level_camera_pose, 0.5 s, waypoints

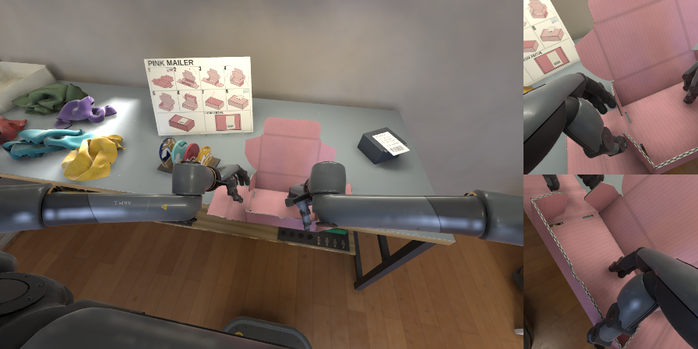R 116 573 326, 8 96 -27, -25 28 93, 96, tips 18 -9 122, 29 104 124, 6 107 125, -13 40 67. L -63 545 393, 36 93 -5, -15 0 -99, 49, tips 17 -14 123, 26 -79 125, 6 -80 125, -16 -80 121. Base. Head 10 50. Camera 609, 0 77 64, 100 0 0
R529643331508596473475528593096t500500500i500500500m500500500r500500500 L484636348536593495485500401049t500500500i500500500m500500500r500500500 B500500500 E500500

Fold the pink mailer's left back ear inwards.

R529645331508595470475531592096t499501500i500501500m500507499 L485629350532594492495494400050t500500501i500500499
